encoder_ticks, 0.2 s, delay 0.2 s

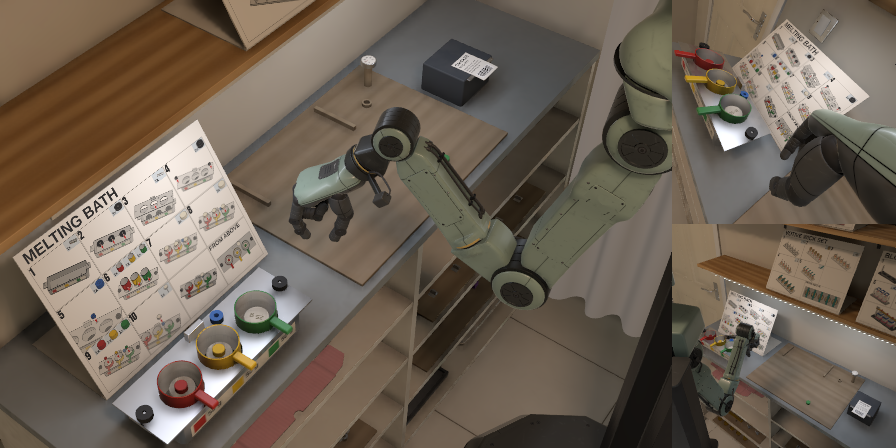R joints 21 13 127 11 -103 -11, 560 -127 129, 1 1 -100, 100 -8 1, 18, tips 19 30 148, 21 82 150, 8 53 90, -13 49 80. Torso joints 666. Base. Camera 479 1081 1422, 3 -69 -72, -100 -4 0
2291,2195,3487,2170,876,1926,18,19,30,148,21,82,150,8,53,90,-13,49,80,666,0,0,2048

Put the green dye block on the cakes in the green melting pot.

2450,2176,3519,2238,842,1852,18,19,30,148,20,82,150,8,53,89,-13,49,80,666,0,0,2048
